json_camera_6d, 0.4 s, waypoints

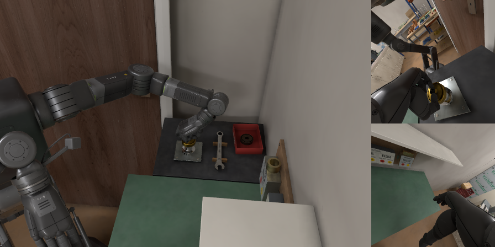R -254 245 740, -1 74 68, 57 56 -60, 96, tips 15 -12 123, 21 106 124, 4 106 125, -13 107 122, -28 104 102. L 12 67 1381, -1 74 68, 100 -4 5, 6, tips 17 -32 106, 18 -61 108, 6 -45 63, -10 -43 56, -22 -42 51. Base. Camera 1059, 0 -74 -68
{"right": {"position": [-0.254, 0.245, 0.740], "rotation": [0.818, -0.384, 0.428, 0.575, 0.556, -0.601], "gripper": 0.096, "thumb": [0.015, -0.012, 0.123], "index": [0.021, 0.106, 0.124], "middle": [0.004, 0.106, 0.125], "ring": [-0.013, 0.107, 0.122], "little": [-0.028, 0.104, 0.102]}, "left": {"position": [0.012, 0.067, 1.381], "rotation": [-0.068, -0.674, 0.736, 0.998, -0.042, 0.054], "gripper": 0.006, "thumb": [0.017, -0.032, 0.106], "index": [0.018, -0.061, 0.108], "middle": [0.006, -0.045, 0.063], "ring": [-0.010, -0.043, 0.056], "little": [-0.022, -0.042, 0.051]}, "base": [0.000, 0.000, 0.000]}

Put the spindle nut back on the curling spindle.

{"right": {"position": [-0.254, 0.245, 0.740], "rotation": [0.818, -0.384, 0.428, 0.575, 0.556, -0.600], "gripper": 0.096, "thumb": [0.015, -0.012, 0.123], "index": [0.021, 0.106, 0.124], "middle": [0.004, 0.106, 0.125], "ring": [-0.013, 0.107, 0.122], "little": [-0.028, 0.104, 0.102]}, "left": {"position": [0.014, 0.069, 1.382], "rotation": [-0.619, -0.529, 0.580, 0.785, -0.418, 0.457], "gripper": 0.014, "thumb": [0.016, -0.025, 0.106], "index": [0.017, -0.067, 0.108], "middle": [0.006, -0.044, 0.065], "ring": [-0.010, -0.042, 0.057], "little": [-0.022, -0.041, 0.052]}, "base": [0.000, 0.000, 0.000]}
